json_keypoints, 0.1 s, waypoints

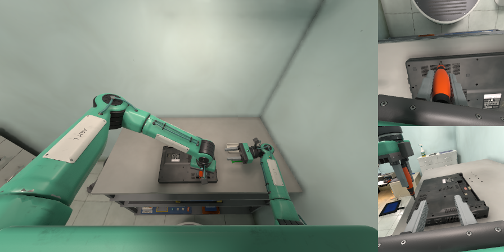R 525 -228 118, -1 99 -12, 100 1 0, 50. L 412 -66 119, 0 0 -100, 24 97 0, 26. Base. Head 0 46. Camera 135 -1 759, 69 0 -72, 0 -100 0
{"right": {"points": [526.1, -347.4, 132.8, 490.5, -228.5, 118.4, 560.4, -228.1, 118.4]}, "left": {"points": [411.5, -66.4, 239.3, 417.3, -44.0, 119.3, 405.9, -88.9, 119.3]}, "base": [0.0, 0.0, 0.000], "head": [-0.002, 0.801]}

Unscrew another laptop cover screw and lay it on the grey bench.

{"right": {"points": [526.7, -347.5, 132.6, 491.1, -228.5, 118.1, 561.0, -228.2, 118.1]}, "left": {"points": [412.2, -66.4, 234.3, 410.8, -56.3, 114.3, 412.2, -76.3, 114.3]}, "base": [-0.1, -0.1, 0.000], "head": [0.009, 0.800]}
